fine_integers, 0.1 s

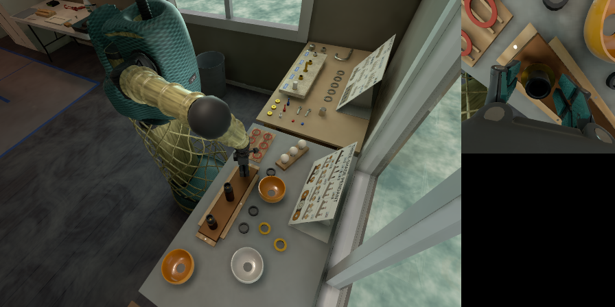R 507 -137 85, 1 0 -100, 45 -90 0, 72. Base. Camera 828 -752 1144, -33 51 -80, 90 43 -10
50653,-13730,8494,30574,7196,147,7162,0,0,0

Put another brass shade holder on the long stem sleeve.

50827,-14017,10969,30562,7179,149,7160,-2,0,3
